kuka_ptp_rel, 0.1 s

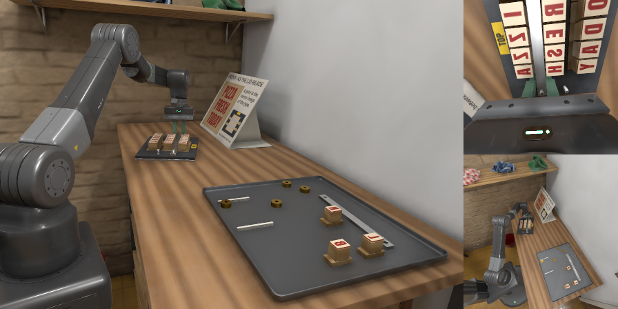R joints -49 62 39 -1 82 -12, 564 478 30, -2 -5 -100, -87 49 0, 19. Torso joints 444. Base. Camera 78 -677 365, 51 80 -31, 85 -52 5

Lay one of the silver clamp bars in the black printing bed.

GRIP(28.8)
